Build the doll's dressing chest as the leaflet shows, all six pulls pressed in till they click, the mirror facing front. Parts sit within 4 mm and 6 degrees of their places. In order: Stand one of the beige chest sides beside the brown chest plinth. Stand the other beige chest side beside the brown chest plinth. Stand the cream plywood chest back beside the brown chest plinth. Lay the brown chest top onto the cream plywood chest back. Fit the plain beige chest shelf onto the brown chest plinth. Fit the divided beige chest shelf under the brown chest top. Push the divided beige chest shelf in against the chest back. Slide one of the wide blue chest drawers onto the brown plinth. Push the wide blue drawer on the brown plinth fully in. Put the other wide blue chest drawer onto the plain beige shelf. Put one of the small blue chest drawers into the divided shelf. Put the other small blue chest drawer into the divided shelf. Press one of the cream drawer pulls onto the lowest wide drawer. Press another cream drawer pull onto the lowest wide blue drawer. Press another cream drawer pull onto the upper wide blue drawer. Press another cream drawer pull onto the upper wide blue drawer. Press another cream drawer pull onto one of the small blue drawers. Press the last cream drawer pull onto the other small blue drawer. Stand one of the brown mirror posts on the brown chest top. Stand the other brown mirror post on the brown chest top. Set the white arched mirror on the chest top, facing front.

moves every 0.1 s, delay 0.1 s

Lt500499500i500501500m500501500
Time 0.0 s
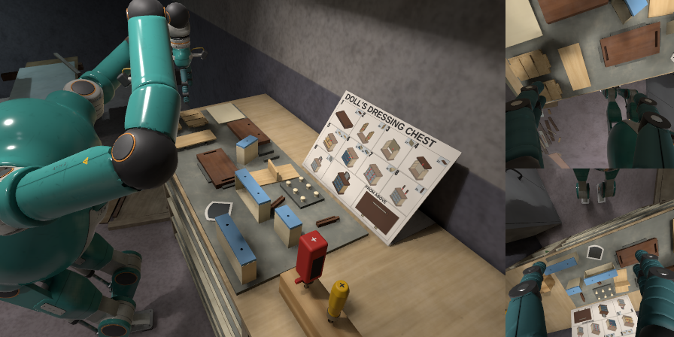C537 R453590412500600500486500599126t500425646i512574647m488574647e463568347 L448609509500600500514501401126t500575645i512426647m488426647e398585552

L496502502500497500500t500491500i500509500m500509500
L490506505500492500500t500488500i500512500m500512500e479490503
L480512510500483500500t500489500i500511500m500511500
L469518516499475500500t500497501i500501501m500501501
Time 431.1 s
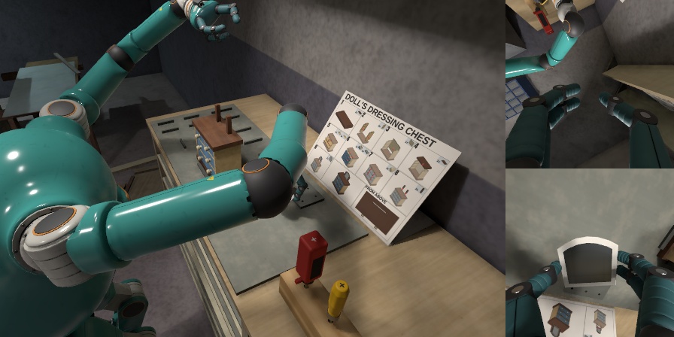C537 R518643420495599511434489574078t500451645i512545647m488546647e506579340 L490551460562509422568445548029t500523645i512478646m488477647e393586518

R440470475505538508500e491474455 L502529498519499488500t500501500
R440471475505538510500e488476459 L502529497520499488500
R442469477505538511500e486478462 L502529497520499488500
R446466481505538512500e484479468 L503530497520500489500
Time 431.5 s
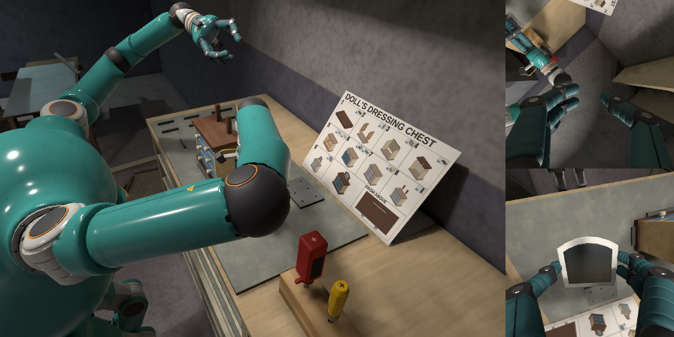C537 R492630409493597522485477596078t500451645i512545647m488546647e502568322 L491563459566520428556423530030t500524645i512477646m488477647e390588519

R452461489504537513500e484478476 L503530497520501489500
R463453500504537514500e485478488 L503529497520501490500
R476448511504536515500e486478497 L503529497520501490500
R491450520503536516500 L503530497521502490500
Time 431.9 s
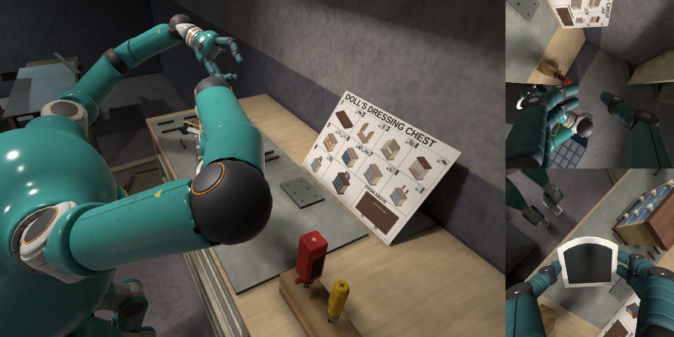C537 R476611408489594533541474587078t500451645i512545647m488546647e495558316 L492576458569530434543410504030t500524645i512477646m488477647e388589519

R505458527502535517500e498491514 L503530497521502491500
R523472532502534518500e505501518 L505527496520502491500
R538487534503533519500e508506519 L508525494520503491500
R548498535503532519500e509508521 L513521490520504492500
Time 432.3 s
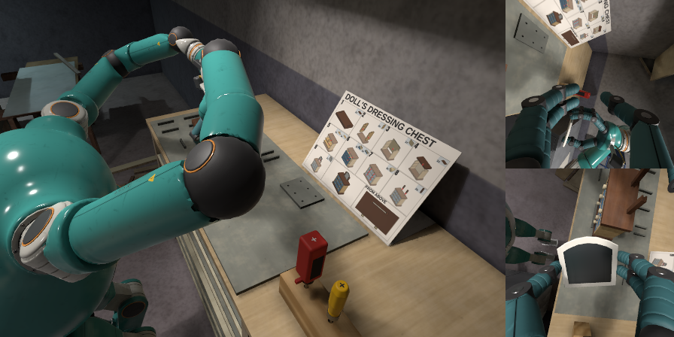C537 R484598422484589542583489554078t500451645i512545647m488546647e496557323 L494588457571539442529408474030t500524645i512477646m488477647e389590519

R552504535502531518500e509509524 L516516488519504493500
R549507532502529516500e508509524 L515512489517503494500
R543506529502525514500e506509522 L513509491514503495500
R531504521502519510500 L509506493509502496500
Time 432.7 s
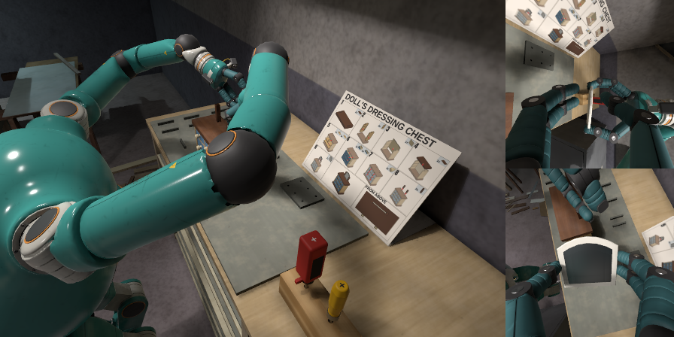C537 R504600436482584552598512515078t500451645i512545647m488546647e499561333 L501594452572546448519415450030t500524645i512477646m488477647e397590518

R520503513501512506500 L506504495506501498500
R510500506501506503500 L502502497
R503500502
L500500500
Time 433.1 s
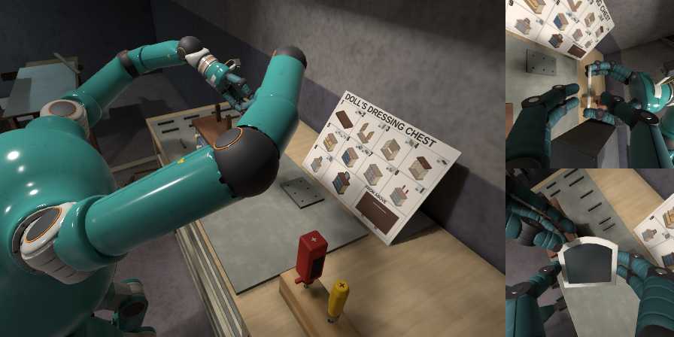C537 R510600440482582555598519504078t500451645i512545647m488546647e500562337 L502595451572548450517418445030t500524645i512477646m488477647e400590517

R499500500500500499500
hold
hold
hold
L503502498
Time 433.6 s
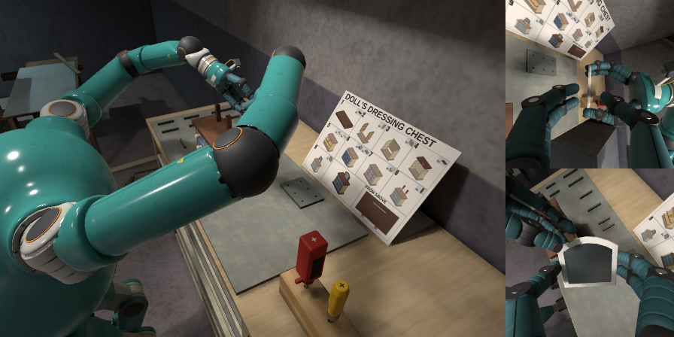C537 R510600440483582555598518504078t500451645i512545647m488546647e500562336 L502595451572548450517418445030t500524645i512477646m488477647e400590517

L506504495500500501500
L510506493
L511507493
L510507493
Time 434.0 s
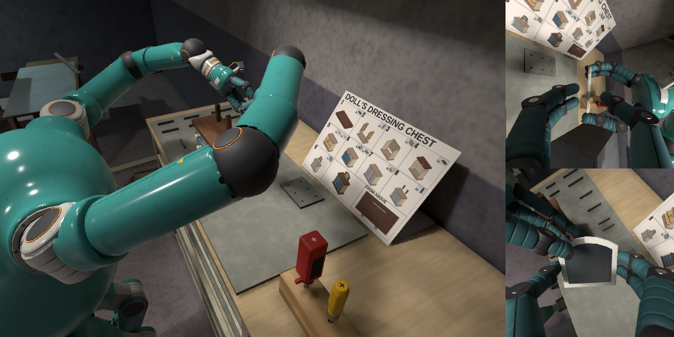C537 R510600440483582555598518504078t500451645i512545647m488546647e500562336 L506598448572548450517418445030t500524645i512477646m488477647e404591516

R500500500 L508505495
L504502497
hold
hold
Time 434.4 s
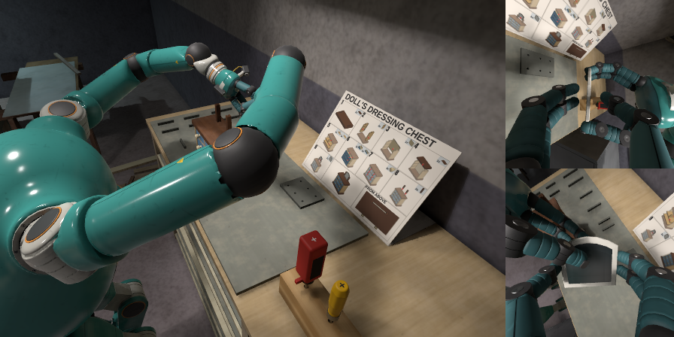C537 R510600440483582555598518504078t500451645i512545647m488546647e500562336 L508599447572548450517418445030t500524645i512477646m488477647e406592515

Lt500496500i500503500m500505499
Lt500495500i500504500m500506499
Lt500495500i500504500m500506500
Lt500495500i500504500m500505500
Lt500495500i500504500m500505500
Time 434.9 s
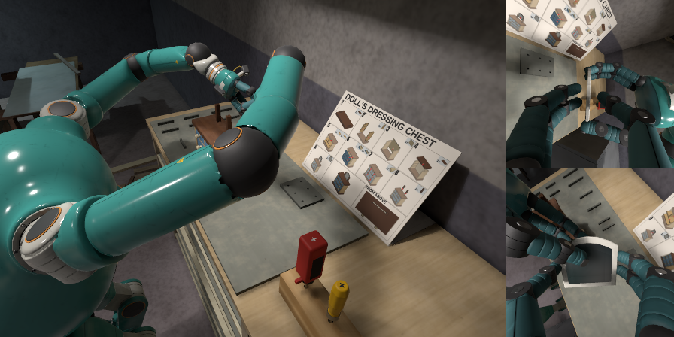C537 R510600440483582555598518504078t500451645i512545647m488546647e500562336 L508599447572548450517418445020t500519645i512481646m488483647e406592515

Lt500495500i500504500m500505500
Lt500495500i500504500m500505500
Lt500495500i500504500m500505500
Lt500495500i500504500m500505500
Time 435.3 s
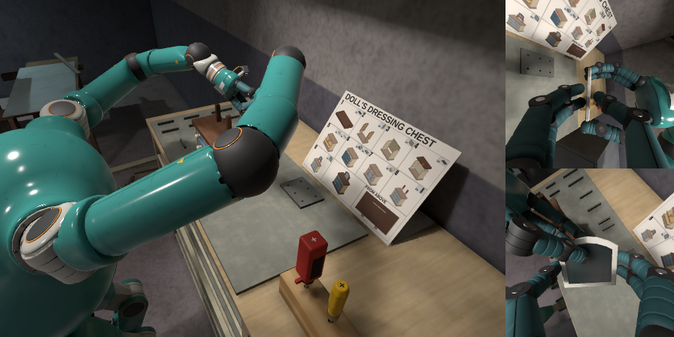C537 R510600440483582555598518504078t500451645i512545647m488546647e500562336 L508599447572548450517418445009t500513645i512486646m488488647e406592515

Lt500495500i500504500m500505500
Lt500495500i500504500m500500499
Lt500499500i500504500m500499499
Lt500501500i500505500
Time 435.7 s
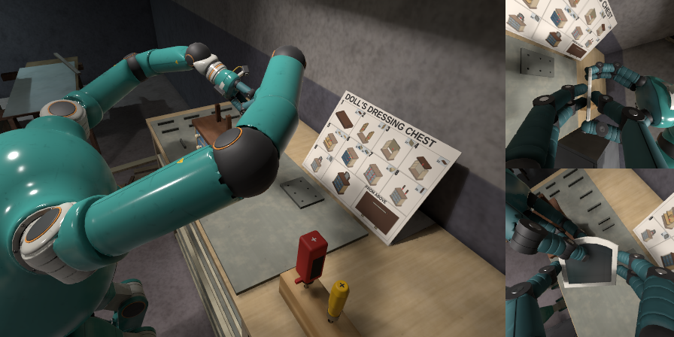C537 R510600440483582555598518504078t500451645i512545647m488546647e500562336 L508599447572548450517418445003t500509646i512489647m488489647e406592515

Lt500494497i500504498m500507498
Lt500486493i500508496m500512496
Lt500481490i500511494m500515494
Lt500483491
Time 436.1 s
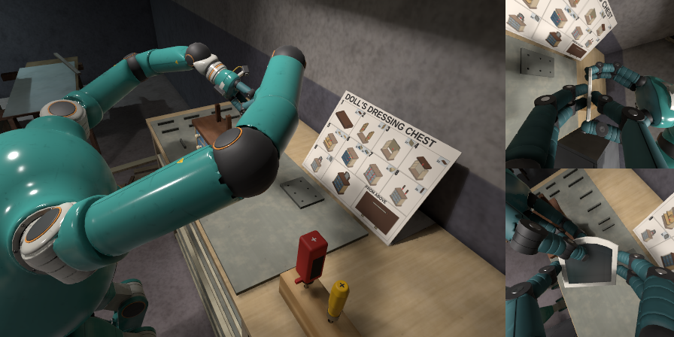C537 R510600440483582555598518504078t500451645i512545647m488546647e500562336 L508599447572548450517418445000t500508645i512490646m488491646e406592515

Rt500509500i500492500m500493500 Lt500484492
Rt500503500i500497500m500498500
Rt500499500i500501500m500501500
Rt500498500i500502500m500502500
Rt500497500i500504500m500503500
Rt500496500i500505500m500504500
Rt500490500i500511500m500511500
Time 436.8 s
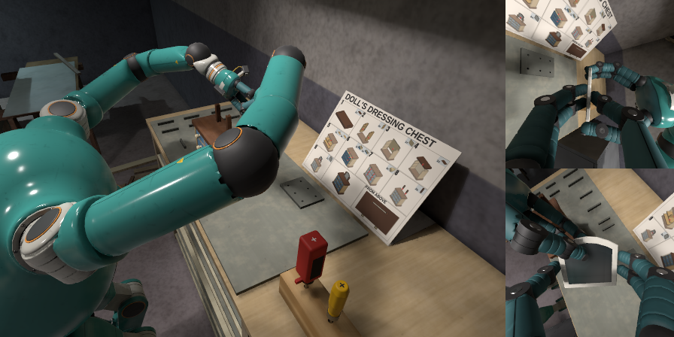C537 R510600440483582555598518504083t500448645i512548647m488548647e500562336 L508599447572548450517418445000t500507645i512491646m488491646e406592515

Rt500492500i500510500
Rt500495500
hold
hold
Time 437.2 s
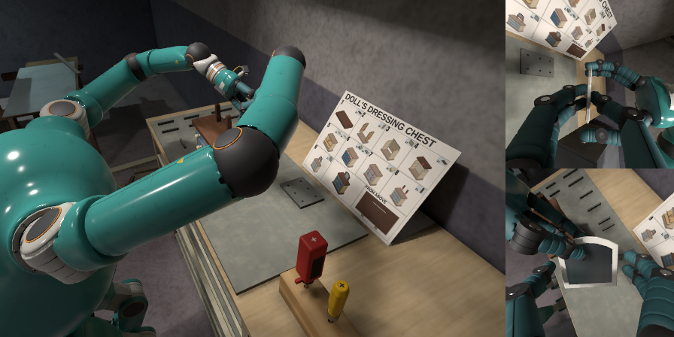C537 R510600440483582555598518504101t500440645i512559647m488558647e500562336 L508599447572548450517418445000t500507645i512491646m488491646e406592515

hold
R501499499
R502493496
R502487492
R502484490
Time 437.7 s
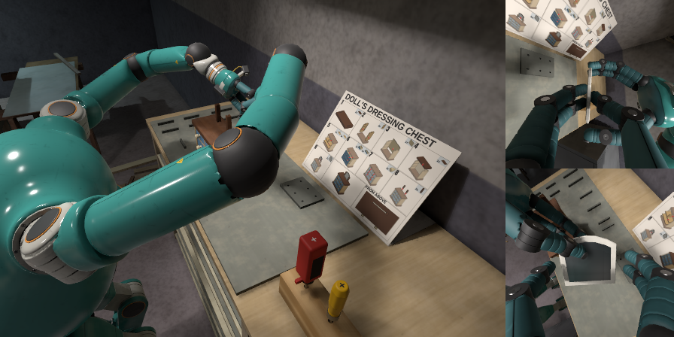C537 R510597438483582555598518504102t500440645i512559647m488558647e499562335 L508599447572548450517418445000t500507645i512491646m488491646e406592515

R503485490
R502491494
hold
hold
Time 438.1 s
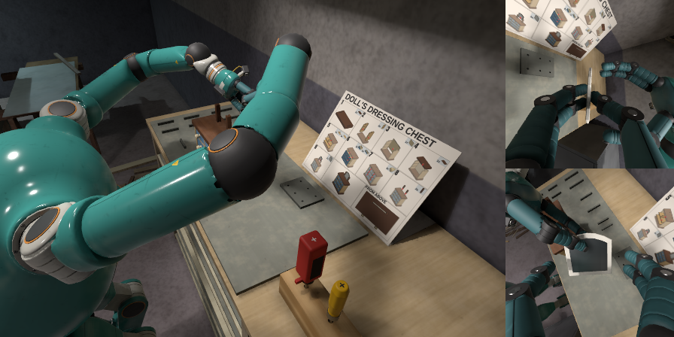C537 R511593435483582555598518504102t500440645i512559647m488558647e499561334 L508599447572548450517418445000t500507645i512491646m488491646e406592515

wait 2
L496498506503504499500
L490495513507508497500
R500500500 L482491525512514493500
L475488534517519490500
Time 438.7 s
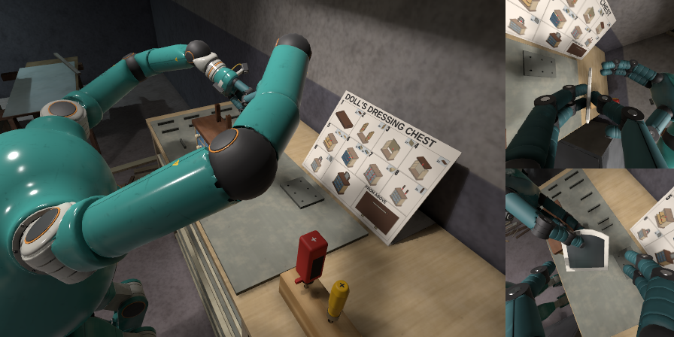C537 R511594435483582555598518504102t500440645i512559647m488558647e499561334 L505598450569550448510422439000t500507645i512491646m488491646e402592517

L469485541521523488500
L466483544524526486500e475498506
L465483546524528485500e478497504
L465483546522529485500e486496502
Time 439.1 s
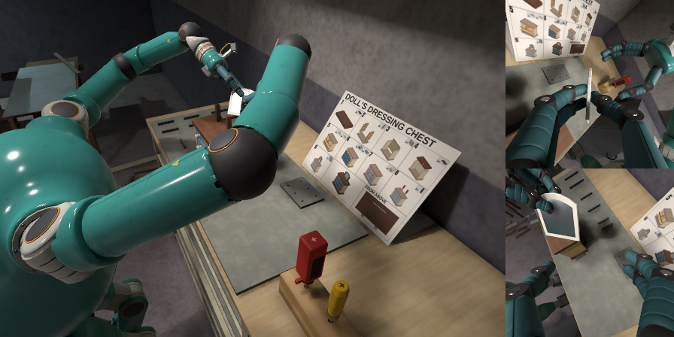C537 R511593435483582555598518504102t500440645i512559647m488558647e499561333 L492591468560555442472446420000t500507645i512491646m488491646e391592519

L466483546520529486500
L469485542520529485500
L480496526519529485500
L493509508517529486500
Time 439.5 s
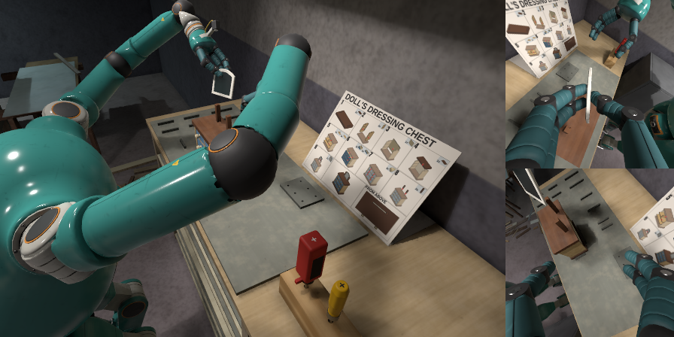C537 R511593435483582555598518504102t500440645i512559647m488558647e499561334 L477585486547561437431480430000t500507645i512490646m488491646e390592519

L504520493513523488500
L508525487509516492500
L505523490505509496500
L502518496
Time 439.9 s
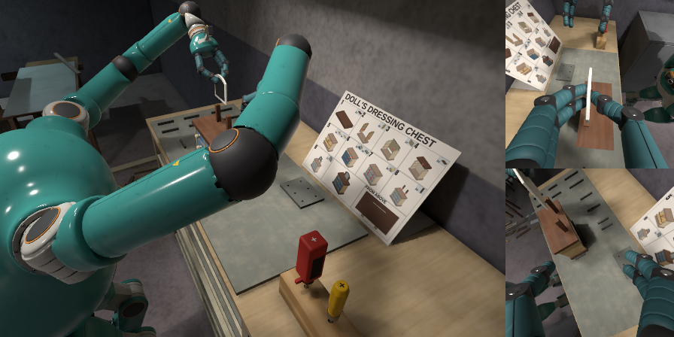C537 R511594435483582555598518504102t500440645i512559647m488558647e499561334 L478593483537566435412502453000t500507645i512490646m488491646e395596519

L500511500t500485493i500512495m500515494
hold
hold
hold
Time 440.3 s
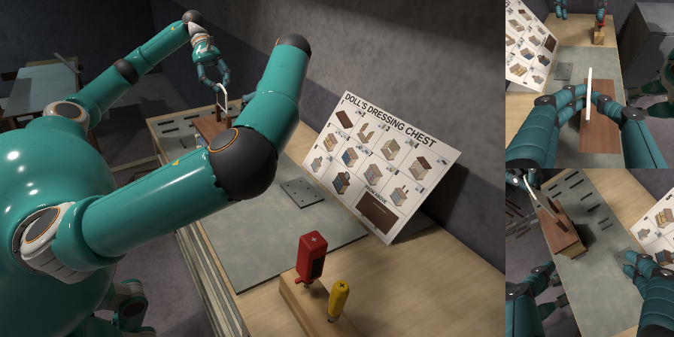C537 R511593435483582555598518504102t500440645i512559647m488558647e499561334 L478597483536566434411503454000t500508645i512491646m488491646e394598519

hold
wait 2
L499500502498500498500
L498500503496500496500
Le492501501
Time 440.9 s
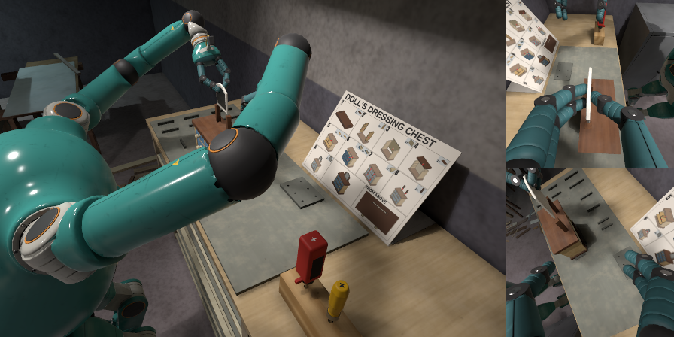C537 R511594435483582555598518504102t500440645i512559647m488558647e499561334 L478597484537564433411503454000t500508645i512491646m488491646e392599520

hold
L500501500
L501505500
L500502500
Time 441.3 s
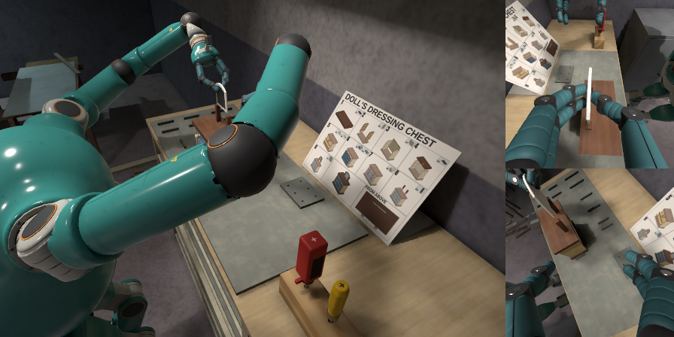C537 R511594435483582554598518504102t500440645i512559647m488558647e499560333 L478598484538563432411504454000t500508645i512491646m488491646e391599520

L500501500
L500501501
L500502502
L500502501
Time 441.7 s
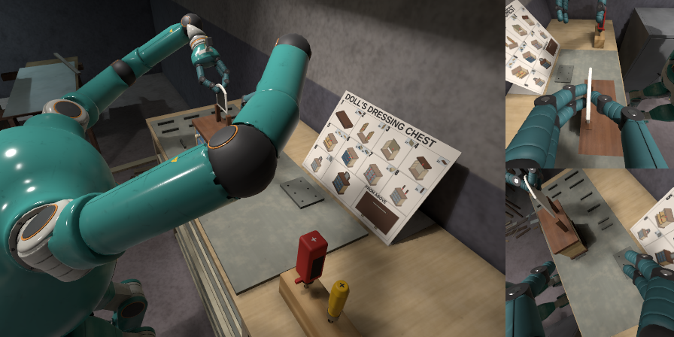C537 R511594435483582555598518504102t500440645i512559647m488558647e499560333 L478598484538563432411504454000t500508645i512491646m488491646e391599520

L500502500501500500500
L500502499502500501500
L501503498503500502500
L501503497503500502500
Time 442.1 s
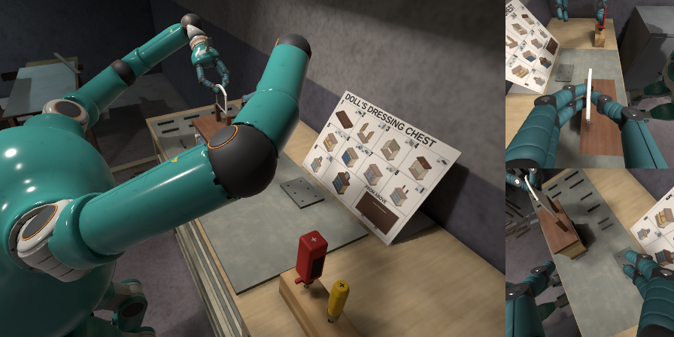C537 R511593435483582555598518504102t500440645i512559647m488558647e499560333 L478599484538564434411505454000t500508645i512490646m488491646e392598520

L501503498503500501500
hold
hold
hold
